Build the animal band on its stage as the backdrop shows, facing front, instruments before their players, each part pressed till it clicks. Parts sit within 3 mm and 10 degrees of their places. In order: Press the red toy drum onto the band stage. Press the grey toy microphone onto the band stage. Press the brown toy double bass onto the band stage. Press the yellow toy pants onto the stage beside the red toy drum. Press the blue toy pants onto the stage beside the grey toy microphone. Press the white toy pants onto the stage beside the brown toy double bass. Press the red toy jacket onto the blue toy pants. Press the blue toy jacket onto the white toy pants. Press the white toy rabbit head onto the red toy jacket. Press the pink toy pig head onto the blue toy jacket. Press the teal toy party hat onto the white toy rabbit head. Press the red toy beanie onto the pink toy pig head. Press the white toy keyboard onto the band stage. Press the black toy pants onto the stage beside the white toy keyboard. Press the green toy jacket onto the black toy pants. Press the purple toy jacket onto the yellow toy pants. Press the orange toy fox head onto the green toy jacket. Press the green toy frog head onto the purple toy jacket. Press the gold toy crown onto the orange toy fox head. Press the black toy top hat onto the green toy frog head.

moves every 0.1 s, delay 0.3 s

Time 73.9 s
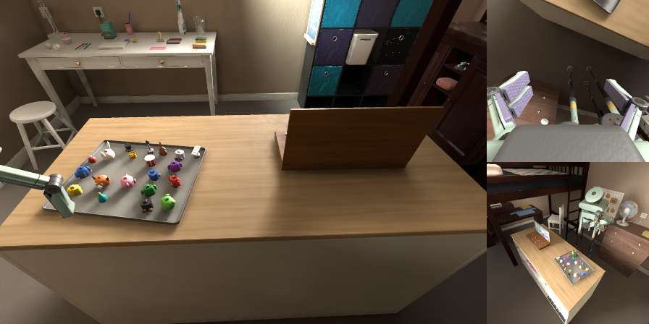C543 R429563292500600500593500536120e419545214 E479542

hold
E508501
E528502
E558504
E590506
E620508
E641510
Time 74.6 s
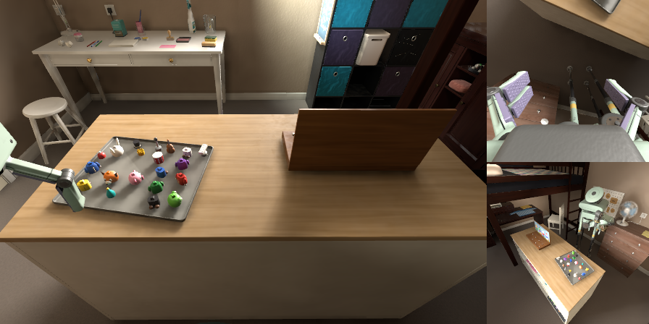C543 R433563297500600500595500530120e418545219 E482543

E655511
E659511
E653510
E636509
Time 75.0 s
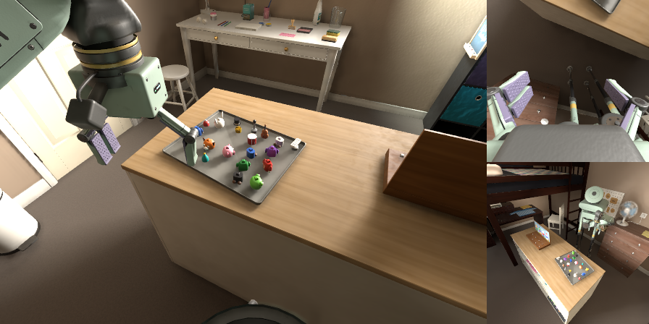C544 R465563319500600500599500489120e419545254 E506544

E611508
E579506
E546503
hold
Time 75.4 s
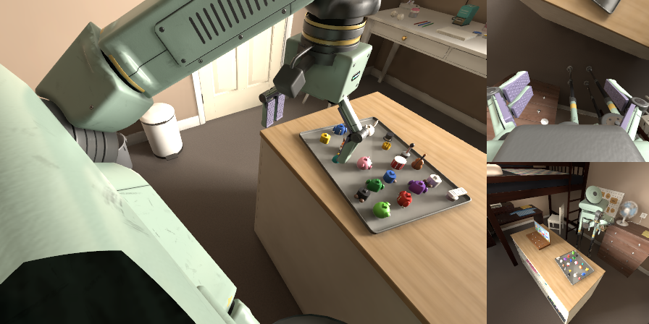C547 R531562322500600500567500426120e454544303 E548547

hold
hold
hold
hold
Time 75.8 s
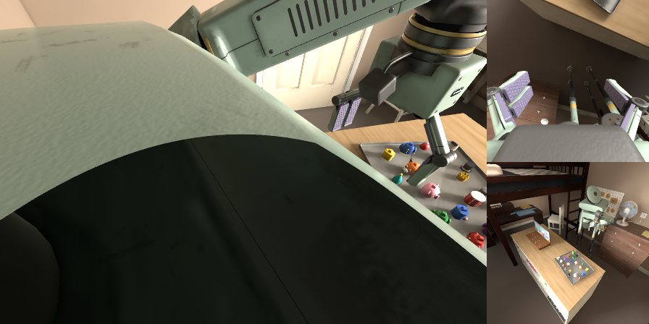C548 R549562313500600500550500413120e470544312 E560548

hold
E496500
E478498
E448495
E414491
E384487
E367485
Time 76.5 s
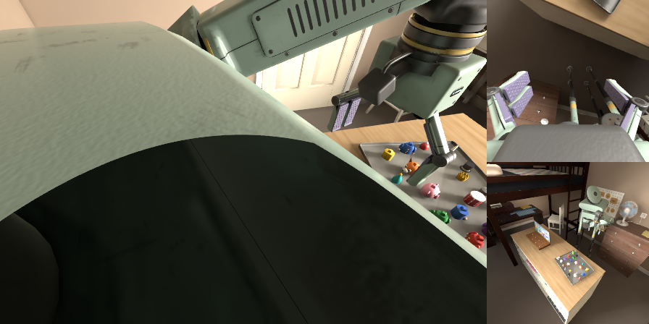C548 R548562314500600500552500414120e468544311 E559548

E364485
E374486
E399489
E435493
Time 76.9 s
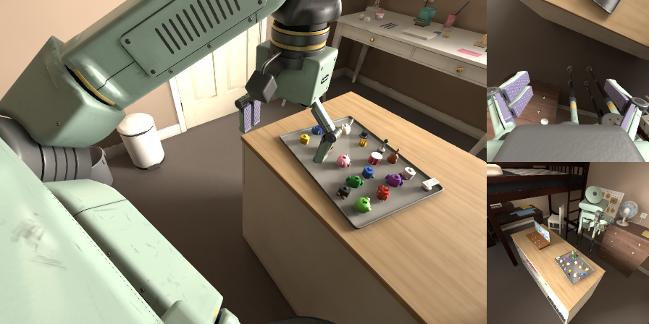C545 R510562326500600500582500443120e439544290 E534545

hold
hold
hold
hold
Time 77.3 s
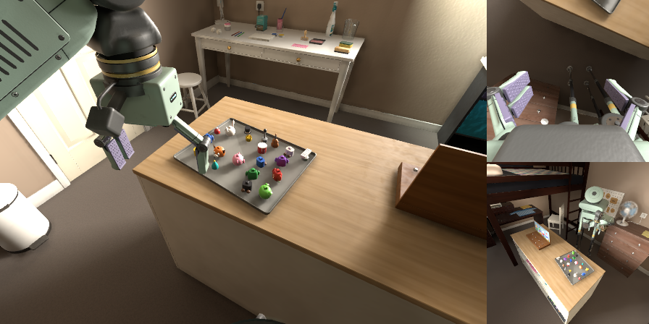C542 R467563319500600500599500487120e420545255 E508542

hold
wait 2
B501503499
B503508498
B504511497
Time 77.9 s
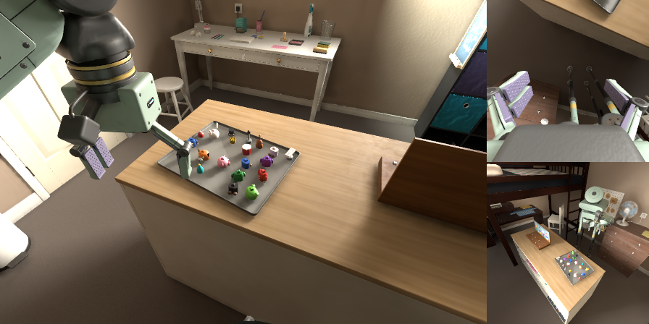C542 R463563318500600500600500491120e419545252 E505542

B503509498
hold
B500501500
B500501499
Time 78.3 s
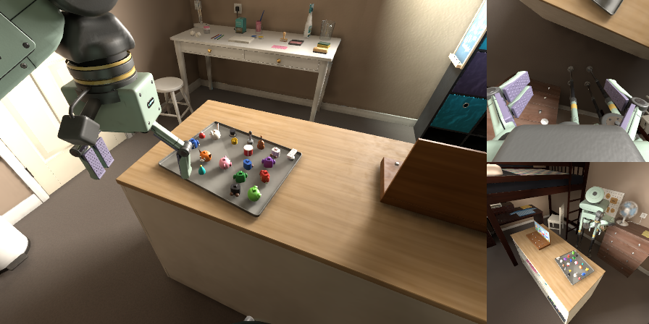C542 R463564318500600500600500491120e420545251 E505542

B501502499
B501503499
B502505499
B502506499
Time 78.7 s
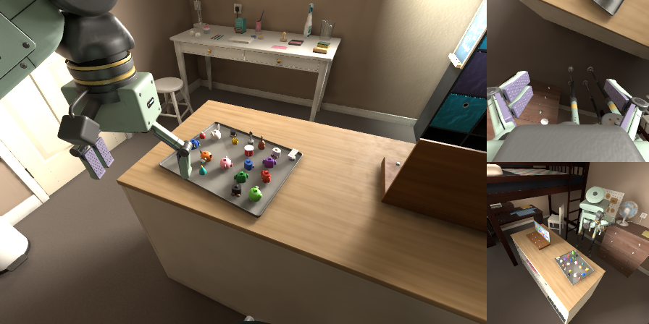C542 R463563318500600500600500491120e419545252 E505542

B502506498
B502507498
B503507498
B503508498
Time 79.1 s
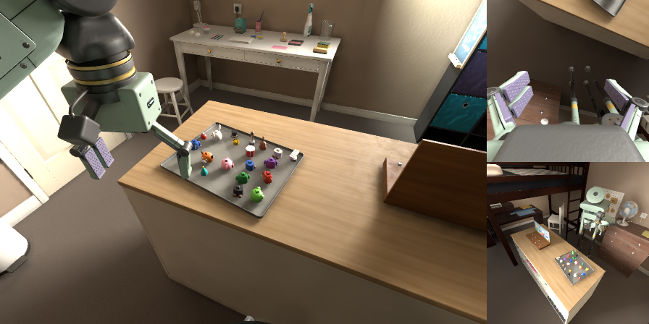C542 R463563318500600500600500491120e419545251 E505542

B503509498
B503509497
B503509497
B503510497
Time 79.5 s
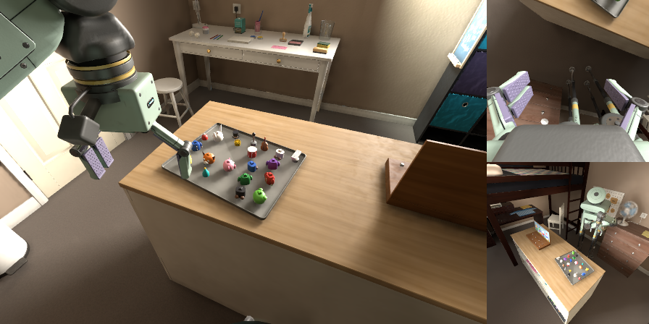C542 R463563318500600500600500491120e419545251 E505542

B503510498
B504510498
B504510497
B504511497
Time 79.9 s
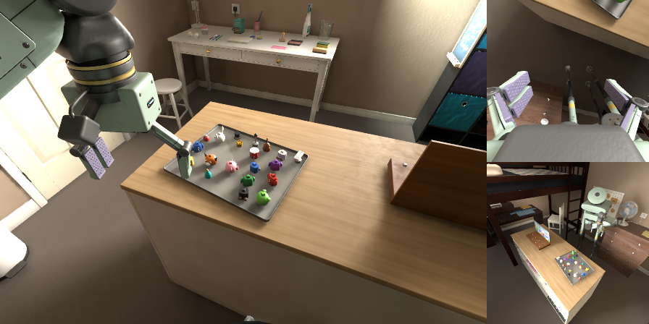C542 R463563318500600500600500491120e419545251 E505542

B503510497
B503510497
B503510497
B503510498
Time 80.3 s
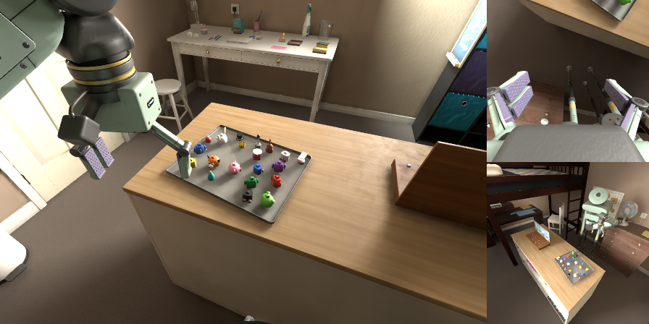C542 R463563318500600500600500491120e419545251 E505542

B503509498
B503509497
B503508497
B503508498
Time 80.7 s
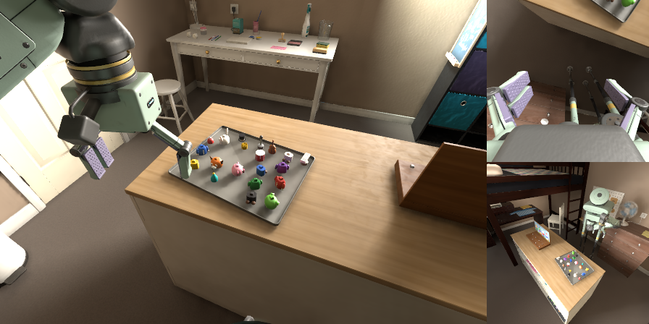C542 R463563318500600500600500491120e420545251 E505542

B503507499
B502506499
B502506498
B502505498
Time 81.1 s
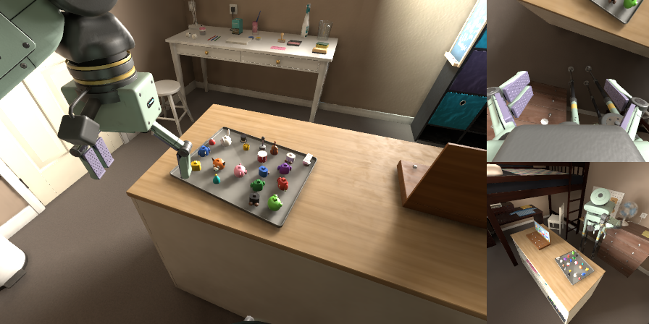C542 R463563318500600500600500491120e419545251 E505542

B501504499
B501503499
hold
B500501500
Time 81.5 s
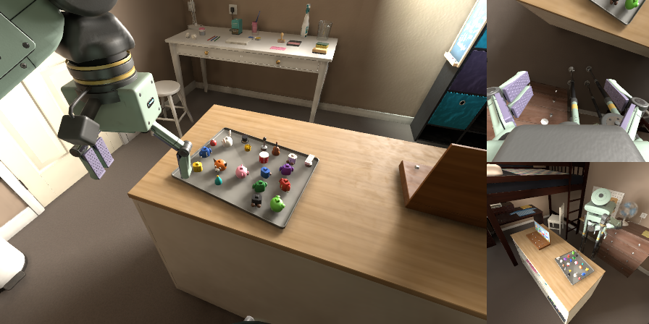C542 R463563318500600500600500491120e419545251 E505542

hold
hold
hold
hold
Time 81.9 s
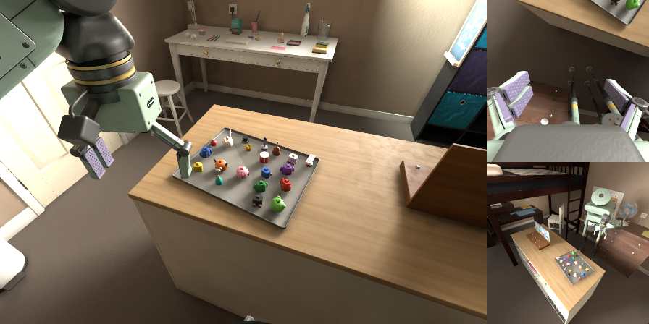C542 R463563318500600500600500491120e419545252 E505542

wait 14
R500500500500499500500
R500500500500492500500e505489490
R500500500500483500500
R500500500500471500500e503493494
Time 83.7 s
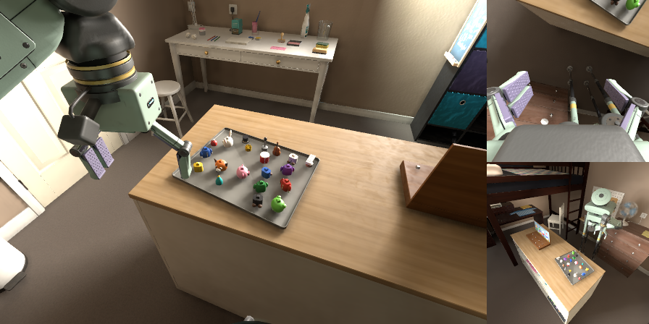C542 R463563318500600500600500491120e419545252 E505542

R500500500500460500500e500499499
R500500500500454500500e499501500
R500500500500454500500e500500499
R500500500500455500500e500500500
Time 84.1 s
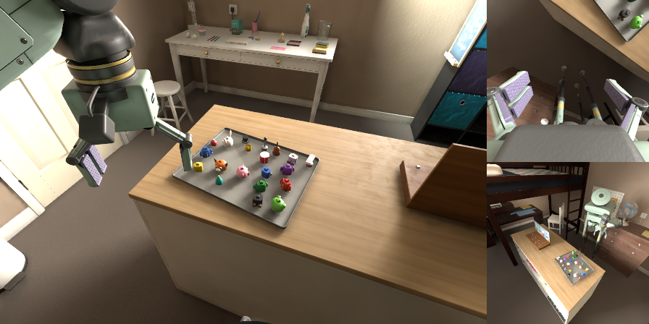C542 R463563318500600500597500523120e421541248 E505542

R500500500500456500500e500499499
R500500500500465500500e499501500
R500500500500477500500e498504503
R500500500500488500500
